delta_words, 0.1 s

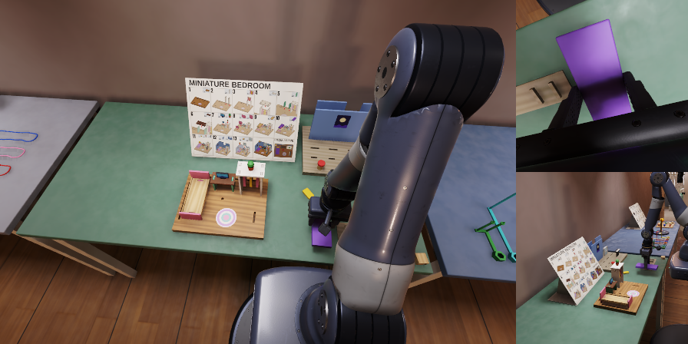R 200 717 303, 0 100 -1, -99 0 12, 58. Base. Head 5 55. Camera 787, 0 82 57, 100 0 0

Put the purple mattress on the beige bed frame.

R left 41 up 18 away 1 tipaway 0 close 9 B500500500
